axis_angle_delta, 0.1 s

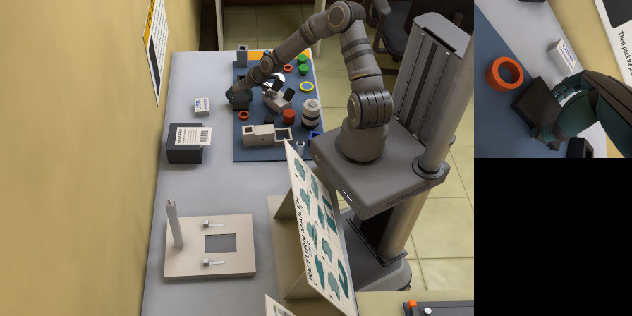R 230 -456 23, -10 -19 -98, 88 -47 0, 53, tips 13 7 105, 17 72 105, 3 73 105. Base. Camera 792 702 1225, -27 -59 -76, -89 45 -3

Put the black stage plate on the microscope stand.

position: 0.1 0.0 0.8; gripper: 3.8; thumb: 0.1 2.3 -0.3; index: 0.0 -1.5 -0.1; middle: 0.0 -0.7 -0.1
base: 0.0 0.0 0.0
